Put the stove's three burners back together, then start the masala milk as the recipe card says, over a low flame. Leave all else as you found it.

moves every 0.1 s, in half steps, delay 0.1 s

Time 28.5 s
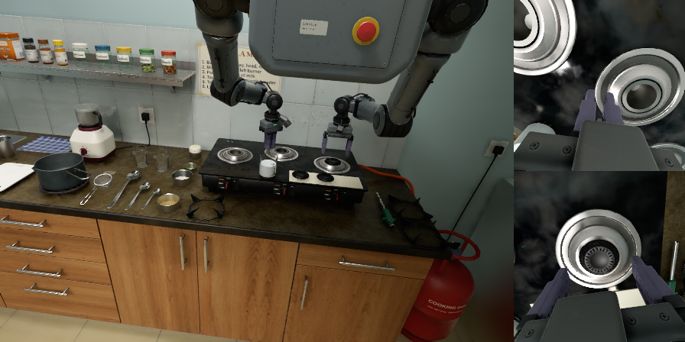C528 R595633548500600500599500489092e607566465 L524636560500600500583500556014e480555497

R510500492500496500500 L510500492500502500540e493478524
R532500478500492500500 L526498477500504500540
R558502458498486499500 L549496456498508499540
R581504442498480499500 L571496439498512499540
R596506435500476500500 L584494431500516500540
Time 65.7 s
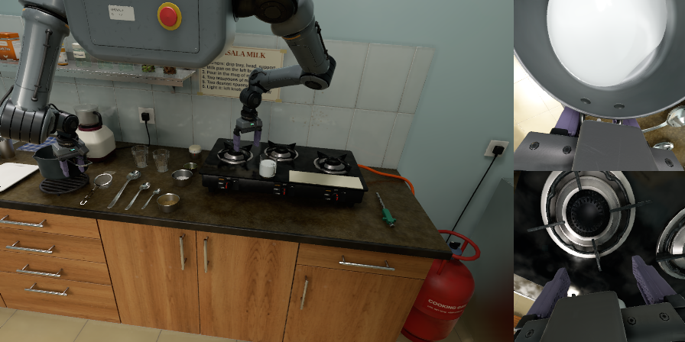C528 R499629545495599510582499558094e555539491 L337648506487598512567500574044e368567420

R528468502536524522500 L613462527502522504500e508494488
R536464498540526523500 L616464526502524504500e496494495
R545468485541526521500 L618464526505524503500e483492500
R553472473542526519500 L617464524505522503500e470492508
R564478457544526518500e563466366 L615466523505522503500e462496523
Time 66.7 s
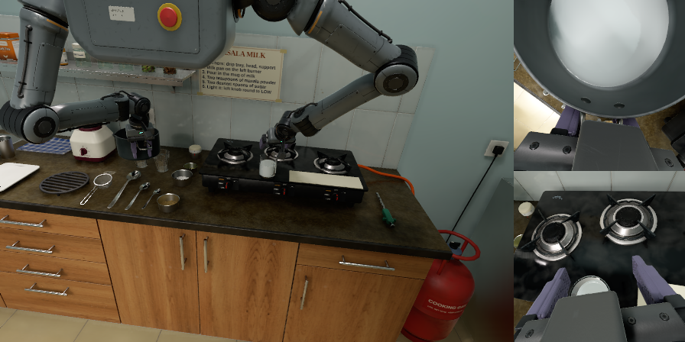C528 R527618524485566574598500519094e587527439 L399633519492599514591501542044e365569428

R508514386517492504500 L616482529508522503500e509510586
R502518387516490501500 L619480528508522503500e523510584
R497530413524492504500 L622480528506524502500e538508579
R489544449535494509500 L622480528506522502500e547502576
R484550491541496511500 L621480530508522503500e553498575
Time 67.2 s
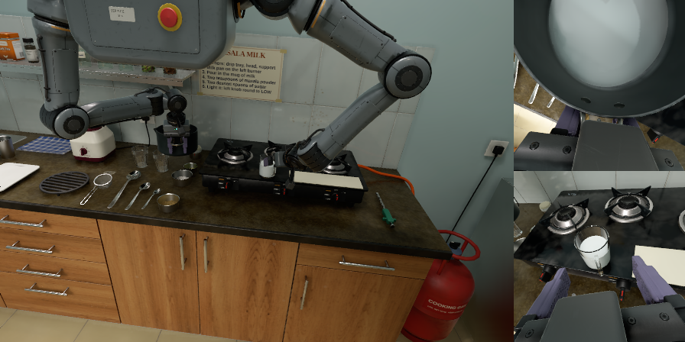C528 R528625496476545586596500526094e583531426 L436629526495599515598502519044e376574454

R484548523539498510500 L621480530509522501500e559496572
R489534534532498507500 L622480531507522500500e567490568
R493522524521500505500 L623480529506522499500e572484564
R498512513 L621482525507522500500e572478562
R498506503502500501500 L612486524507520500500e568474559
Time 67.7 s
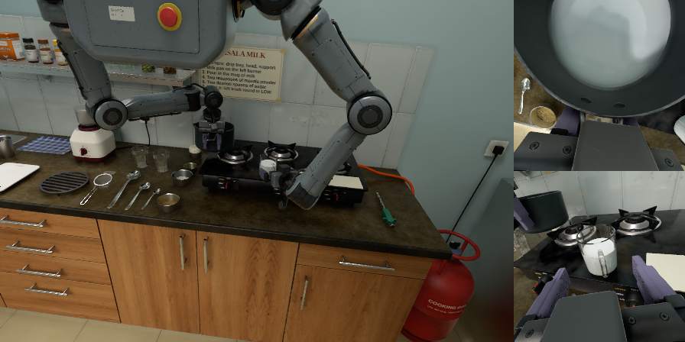C528 R525633502473521594596500528094e570549425 L467626532498599516600502500044e393573469

L586498520508516498500e552476548
L553508515507510497500e529482535
L522508508e509492518
R499500502 Le497498508
hold
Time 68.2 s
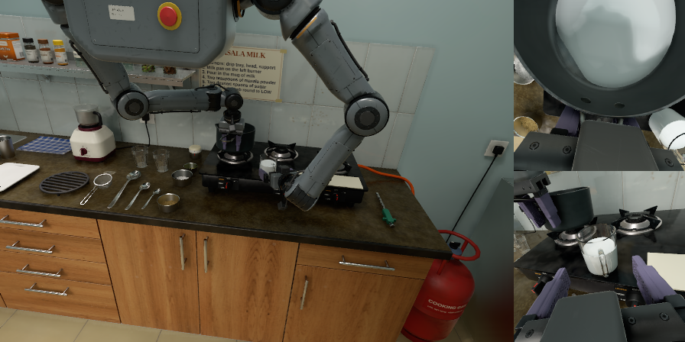C528 R525633502473521594596500528094e569550425 L483628535500599516599502489044e407568480

L501494503507500497500
hold
hold
L499494504507500497500
hold
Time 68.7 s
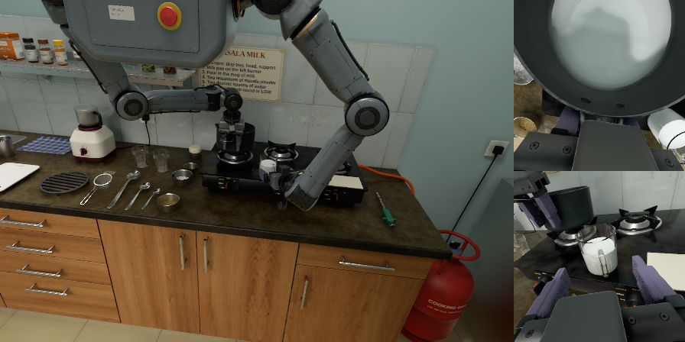C528 R525633502473521594596500528094e569550425 L483628535501599517599501489044e406568480

hold
R503498502
hold
R501500503
hold
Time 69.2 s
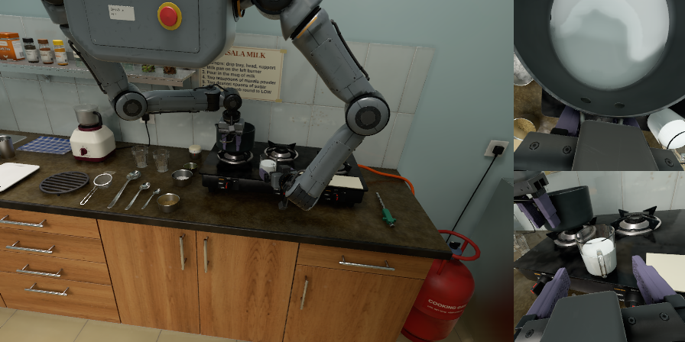C528 R525633502473521594596500528094e569549425 L483628535501598518599500489044e405568480

hold
R496504517 L502502504
R491510535 L502510504
R487510547 L501512503
R487508547 L501508503
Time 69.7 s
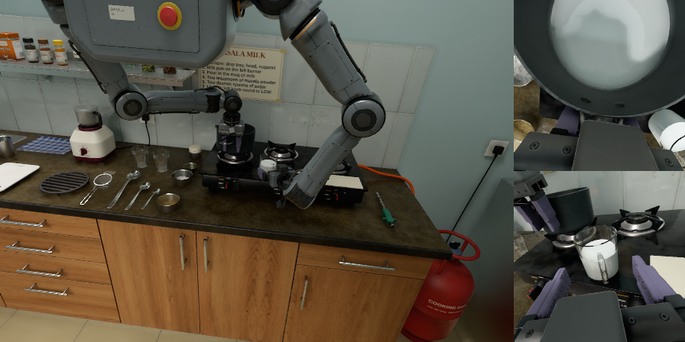C528 R524635507473521594596500528094e568551426 L483630535502598518599500489044e405568480

R488506545 L499504502
R489504541
R489504536
R491504530
R496500519
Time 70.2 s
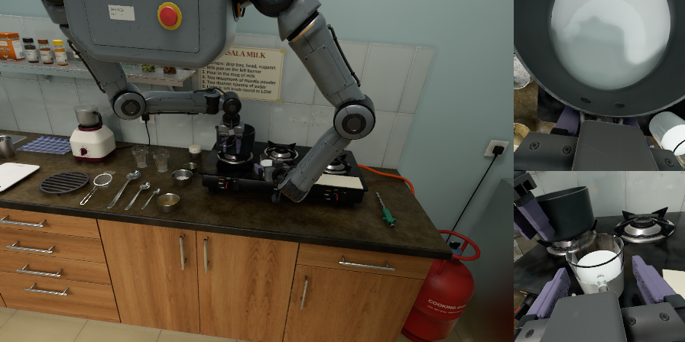C528 R520636519473521594596500528094e565555432 L483631536502598520599500489044e404568481

hold
R500500500
hold
hold
hold
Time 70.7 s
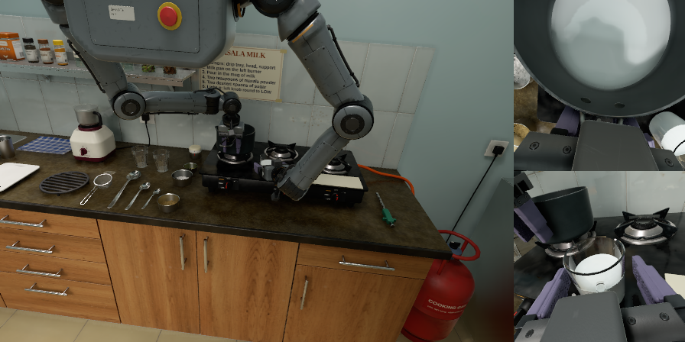C528 R520636520473521594596500528094e565555432 L483631536502598520599500489044e404568481

R498500499
hold
hold
hold
R500500500502500501460 L500504500494500501531
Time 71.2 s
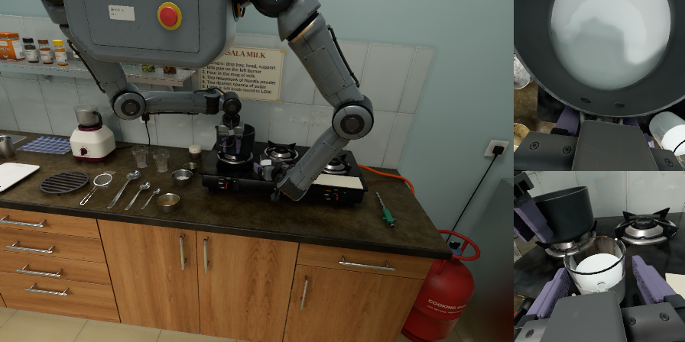C528 R520636520473521594596500528094e565555432 L483631536502598520599500489044e404568481

R500500500502500501460
R500500500500500500460
hold
R500500500500500500460
R500500500500500500460
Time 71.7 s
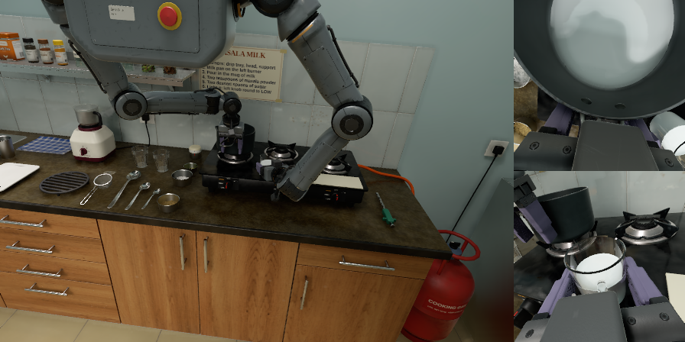C528 R520636519473521594596500528069e564555432 L483632536502598518599500489068e405568480

R500500500500500500490
R500500500500500500490
R500500500500500500490
hold
hold
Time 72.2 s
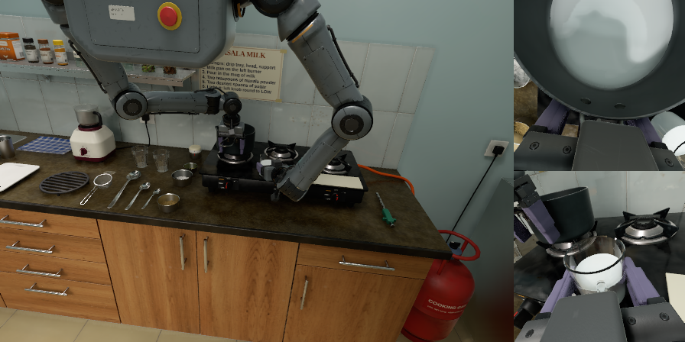C528 R520636519473521594596500528069e564555432 L483632536502598518599500489075e405568480

hold
L498490499503500499500
L499474494510500500500
L498456492518500498500
L500438490524502497500
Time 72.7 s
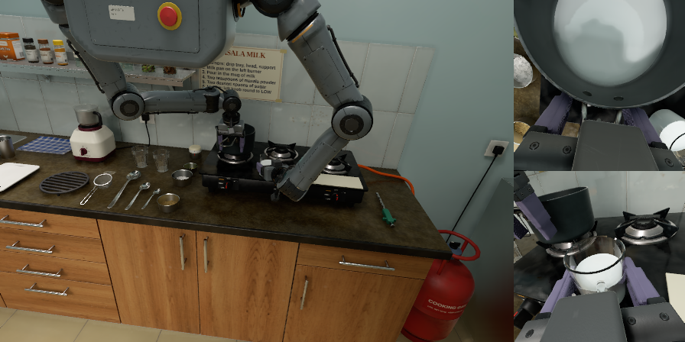C528 R520636519473521594596500528069e564555432 L483628535502597523599500489075e403568480

L499430484527506497500
L500432483527510497500
L499444484521510498500
L501458488516508499500
L502474494508504498500
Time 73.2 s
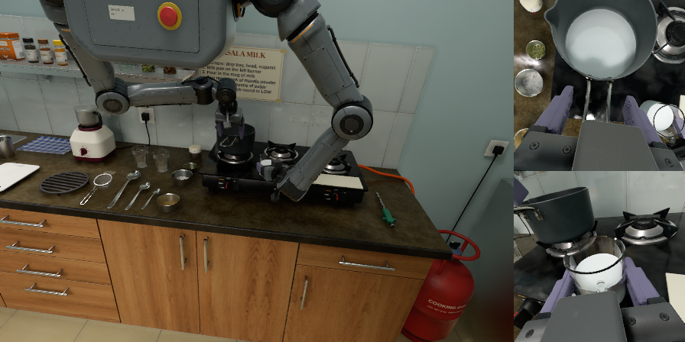C528 R520636519473521594596500528069e564555432 L483610530508589545598500482075e390566489

L499490497503502499500
hold
hold
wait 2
L502500501
L504500501
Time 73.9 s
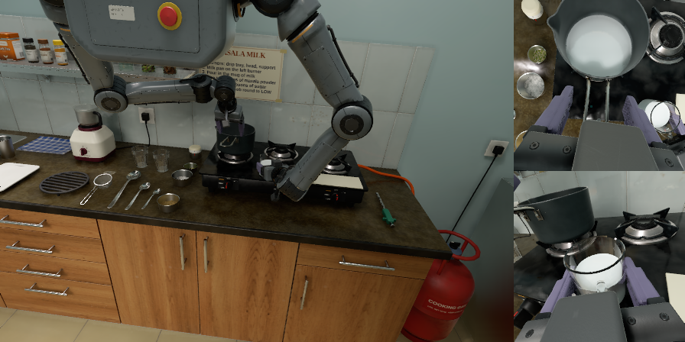C528 R520636519473521594596500528069e564555432 L483608530509588546598500481075e389566490

hold
hold
hold
R500474500 L492480497500500500460
R499448504 L479462488500500500460
R504430522 L450470470500500500460
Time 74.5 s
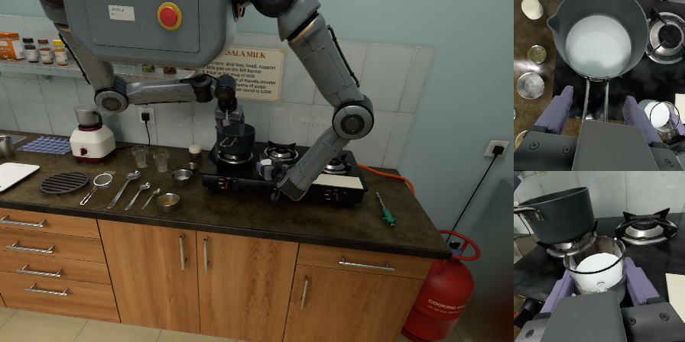C528 R520635519473521594596500528069e566554432 L482606530509588546598500481075e389566489

R506426541e542458519 L417492455498500499500e421512463
R506436562503498499500 L401518449
R509450579 L404538449499502502461
R509456586500498500500 L409556452
R510456587500496500500 L415570454497500501500
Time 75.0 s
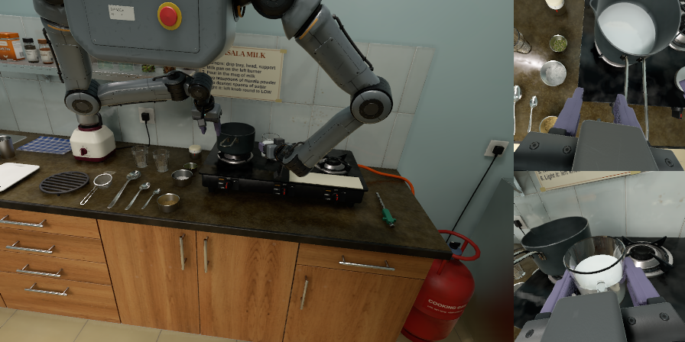C528 R522617535472521594596500529069e576543439 L459608517510589545598500480035e362564484

R510456587 L421574456497500501500
R510456587500498500500 L422576454
R505458584502498497500e505488542 L422574458497502501500
R503462580504498491500 L422574458
R489472565505498482500 L422574454e505448559
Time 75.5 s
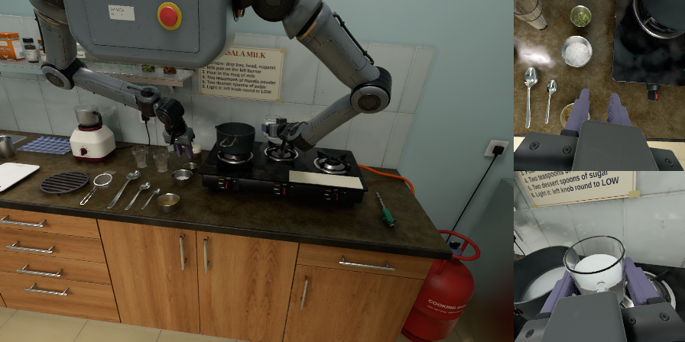C528 R524605558470520593595497531069e577540450 L437628505509589544598500479029e351545504

R479480549509498472500 L420576454497500501500e517464546
R470490530512498469500 L415578451496500502500e524482531
R469494520511500466500 L417574458e511504502
R471496514511500466500 L419572456497502501500e486524471
R469498510511500466500 L423568457e471532451
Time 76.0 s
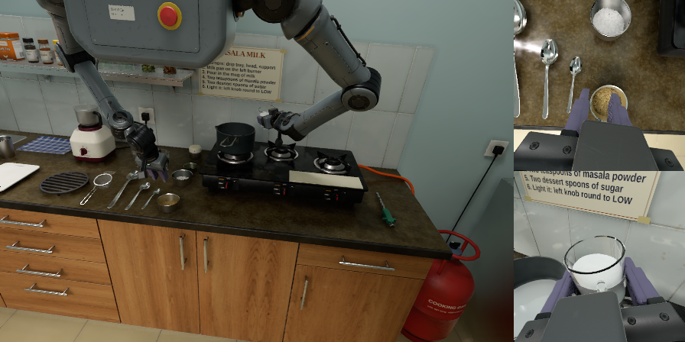C528 R517602569475520595590469531069e573544457 L415649493509590542598500479029e353543508

R470498511513500467500 L441554466e471528454
R474498509512500469500 L460536477e477520462
R482496505512500469500 L481518489
R486494503510500471500
R490494500509500472500
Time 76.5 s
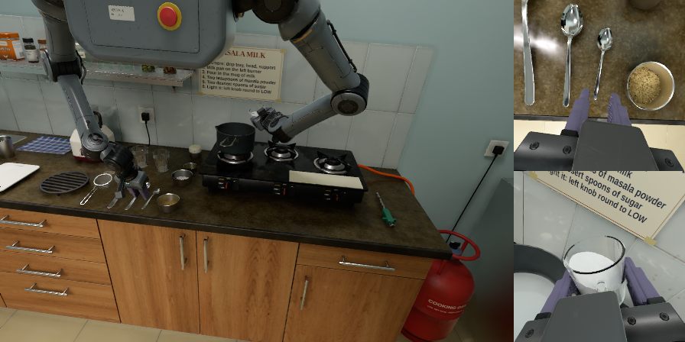C528 R510601571480517597576440526069e568548460 L403660486509590542598500478029e349548500

R491492499511500474500 L502500501
R494492498510500475500
R496494499509500477500
R497490501509500477500
R498492499510500475500
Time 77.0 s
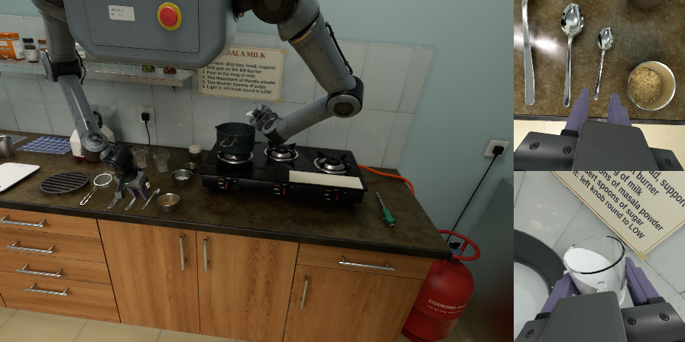C528 R508600571484513598559422520069e566550461 L403660486509590542598500478029e349548500

R498492499509500477500
R497492498509500477500
R496492499509500477500
R496494499509500477500
R494494498507500476500
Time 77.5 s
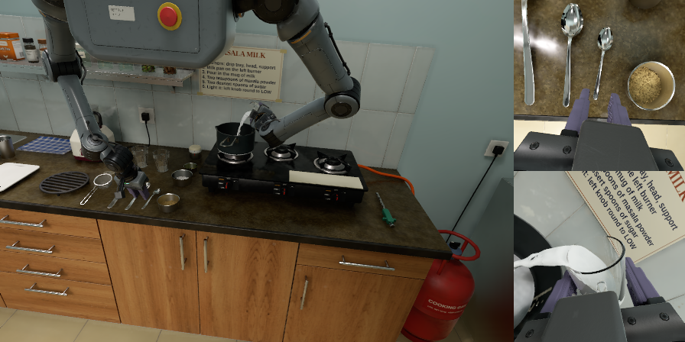C528 R507598570486508599539409513069e564551462 L403660486509590542598500478029e349548500

R494494498507500476500e495500511
R494494498509500477500
R493492500510500475500
R489492498510500475500
R488492496511500474500
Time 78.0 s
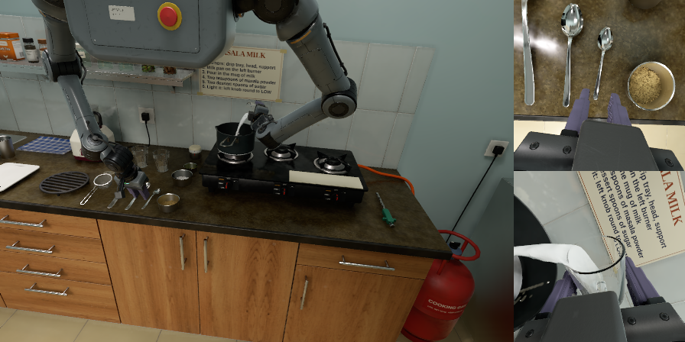C528 R506597570488504599519402507069e563551464 L403660486509590542598500478029e349548500

R489494495509500472500
R488494496510500471500
R485492497512500469500
R483492496511500466500
R485492494511500466500
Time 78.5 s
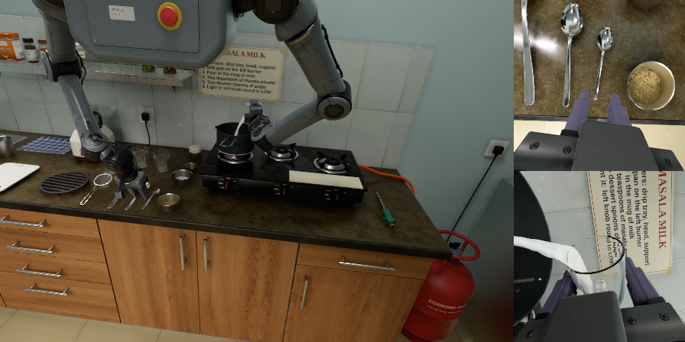C528 R502595569488498599492400497069e560553465 L403660486509590542598500478029e349548500

R485492494512500469500
R486494495510500475500e490502510
R492496497506500480500e493500510
R496496499e497500505
Re499500502
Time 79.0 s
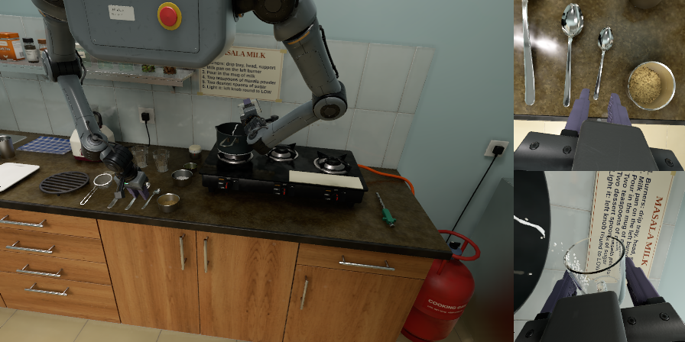C528 R499593567487492599466407488069e557554467 L403660486509590542598500478029e349548500

hold
hold
hold
R506500502497500508500 L501520516e485508480
R512500504495500518500 L504540529e477516462
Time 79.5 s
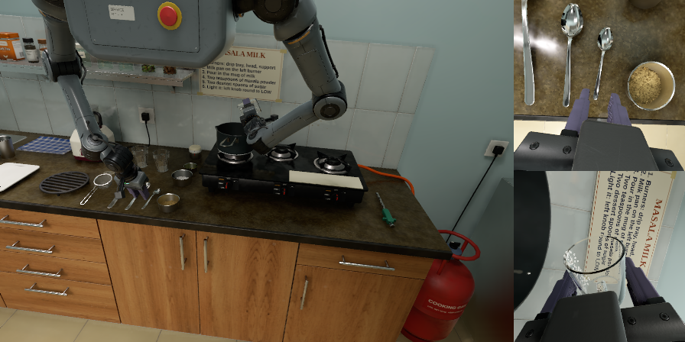C528 R498593567486492599465407488069e557554468 L403660486509590542598500478029e349548500

R520502506491500528500 L503546534499500502500e484518463
R523502509487500537500 L506542531e496516471
R529502510485500546500 L505534525e500514478
R529506510483500549500 L503524517e500510486
R528508509482500551500 L500512510
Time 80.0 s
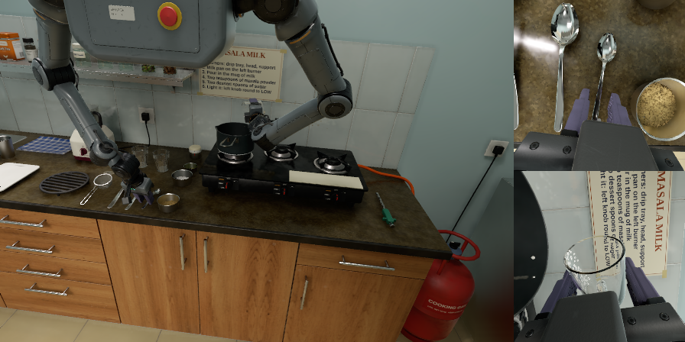C528 R505594569488500599499400499069e562551465 L404671494509591541598500478029e346553491

R528508509482500551500
R529510503484500552500
R529514493484500552500
R525524467484502552500
R526532438484502552500e526488459
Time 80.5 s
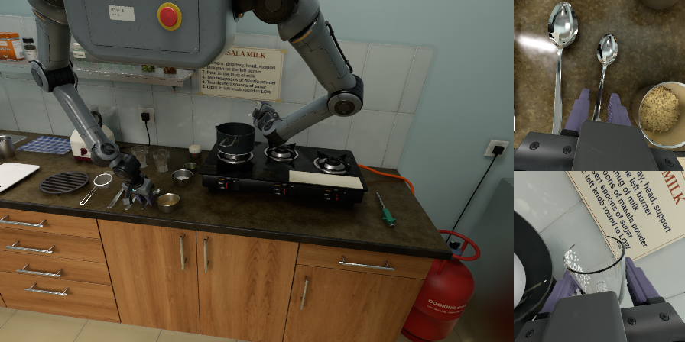C528 R511597570486509599542410514069e567549461 L405672495509591541598500478029e346553490

R525538415484502552500e527488450 L501502503500498500500
R526540406486502551500e523490445
R522544401486504551500e517492444
R522544401485504553500e513492446
R517554405485502553500e506498453
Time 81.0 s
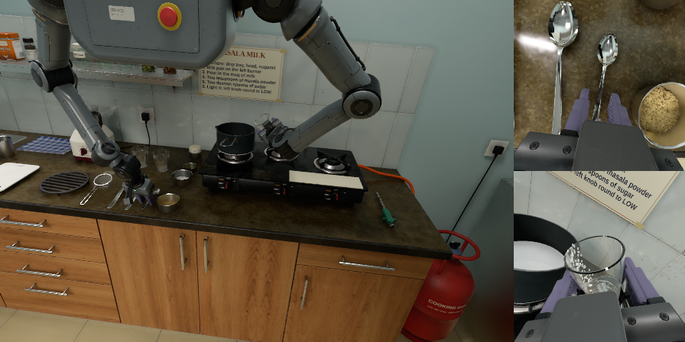C528 R519609544482516597583449524069e574545444 L405672495509591541598500479029e346553490

R514564410485502550500
R503572417484502547500
R496576429486500541500
R495568451491500530500
R498556472495500518500
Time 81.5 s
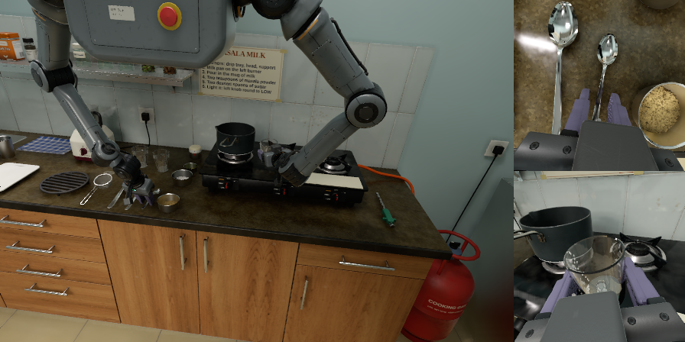C528 R520628522474520595596493527069e569551435 L405672495509591541598500479029e346553490

R501542488497500508500
R501530496
R500514500
hold
hold
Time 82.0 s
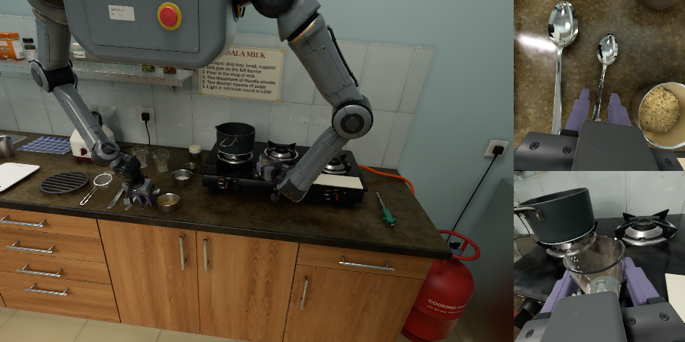C528 R520636519473520594596499527069e565555434 L405672495509591541598500479029e346553490

R502498501499500502500
hold
hold
hold
hold
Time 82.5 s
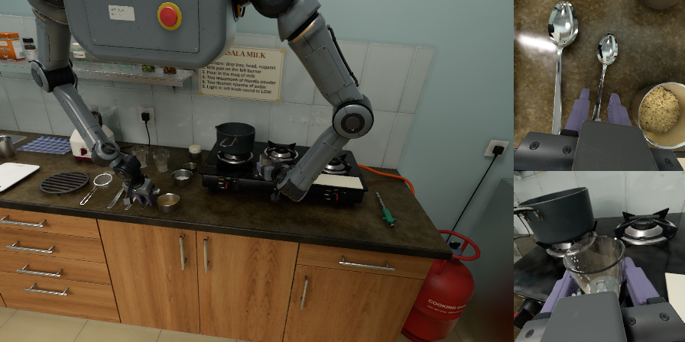C528 R520636519473521594596500527069e565555434 L405672495509591541598500479029e346553490

hold
R502500501
hold
hold
R501498503500500500526 L501502503500500500471
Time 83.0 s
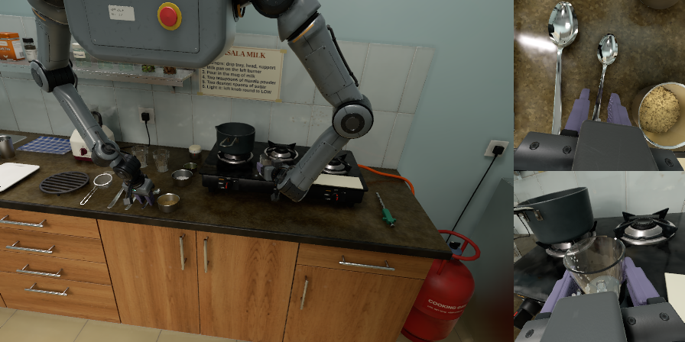C528 R520636519473521594596500527069e565555434 L405672495509591541598500479029e346553490

hold
hold
hold
R501500498
hold
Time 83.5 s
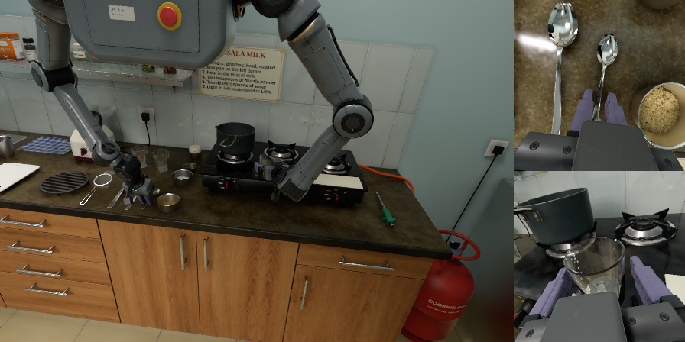C528 R520636520473521594596500527094e565555434 L405672495509591541598500479008e346553490

hold
hold
hold
hold
hold
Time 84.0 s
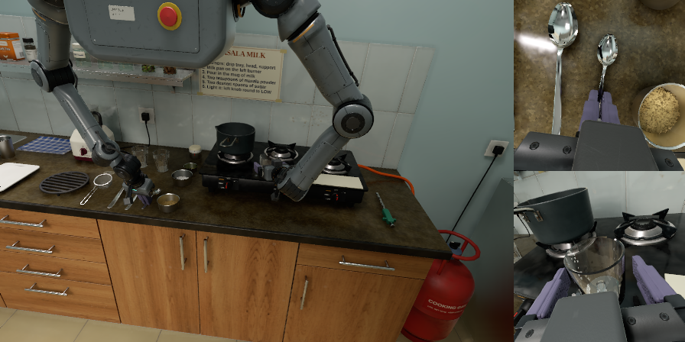C528 R520636520473521594596500527094e565555434 L405672495509591541598500479007e346553490

hold
R501500498
R505494482
R512484462
R516472441e529470479
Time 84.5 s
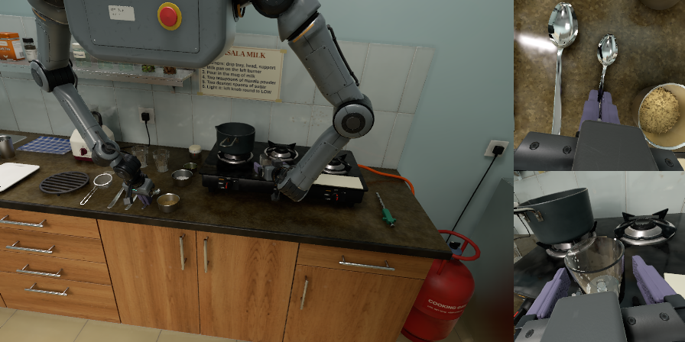C528 R521635517473521594596500527094e567553432 L405672495509591541598500479007e346553490

R519460430
R520452429
R518448435
R514454451
R510468468
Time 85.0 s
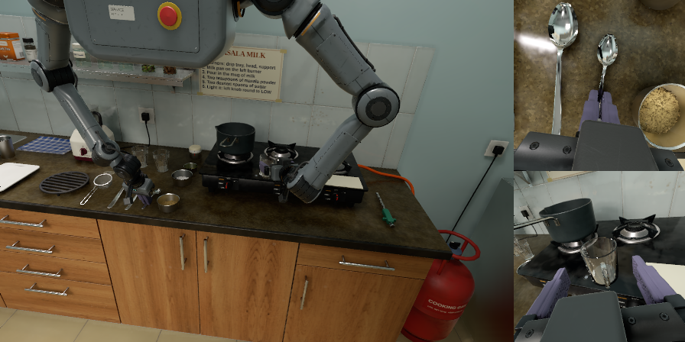C528 R526624500473521594596500527094e575543426 L405672495509591541598500479007e346553490

R504482483
hold
hold
hold
hold
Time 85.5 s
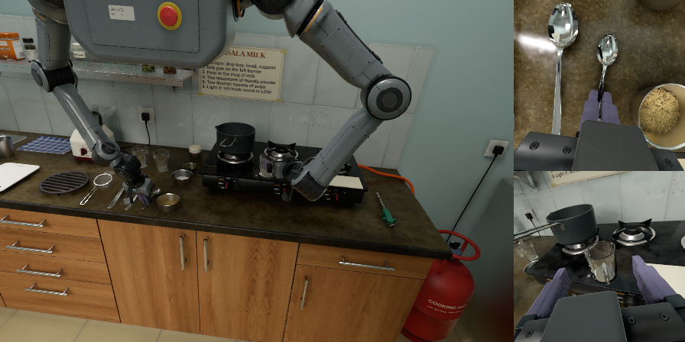C528 R527620496473521594596500527094e578539424 L405672495509591541598500479007e346553490

L501476498e481494489
L502450497499500497500e462480488
L507432490488494489500e447462495
L517426485476488481500e439450497
L525434478469482474500e443450495
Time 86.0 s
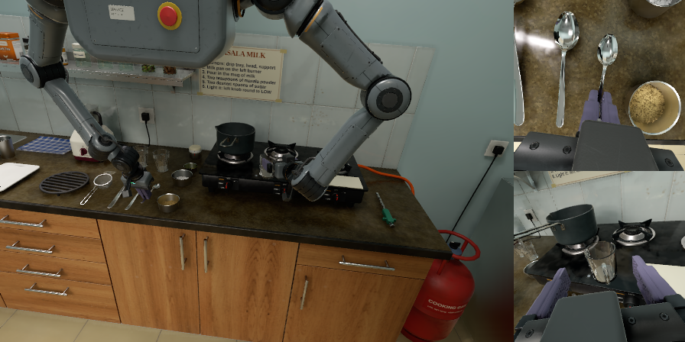C528 R527620496473521594596500528094e578539424 L406661493512593535598494482007e335545489

L528448470463480469500
L530454470459480467500
L530454470459480467500
L530456470459478467500
L532456468458478469500
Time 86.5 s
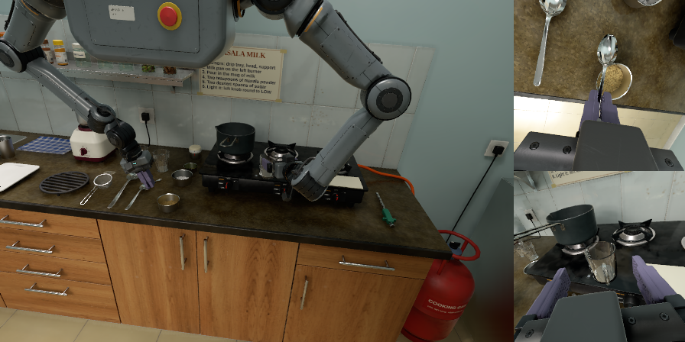C528 R527620496473521594596500528094e578539424 L413647487533594510594467505007e326537487

L532454471458480469500
L531454473459480467500
L529454472459480467500e488484496
L529454472459478467500
L528458478463480469500
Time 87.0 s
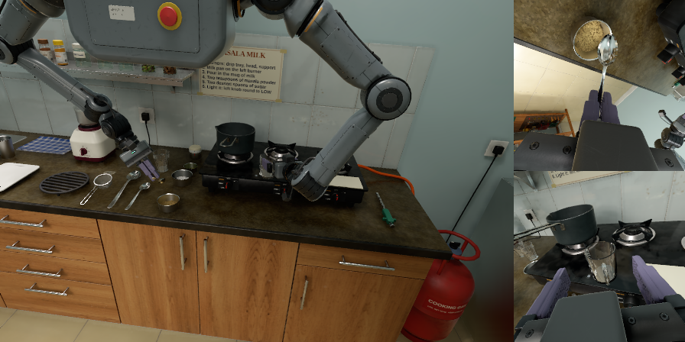C528 R527620496473521594596500527094e578539424 L422633478563576484574448543007e321531485

L522464481469484474500
L517472485476488481500
L513482492485492487500
L507492497
L501498498
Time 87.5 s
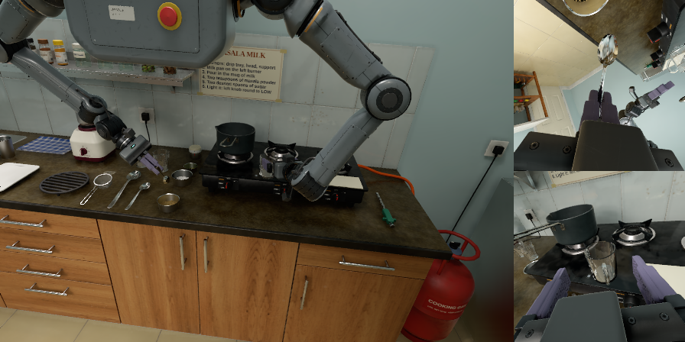C528 R527620496473521594596500527094e578539424 L427626474578558477558448563007e320531483

L500500500500500500500
L500500500
R500502500
R500510500e501510503 L500510500e501508503
R500526500e501526503 L498526499e501526503
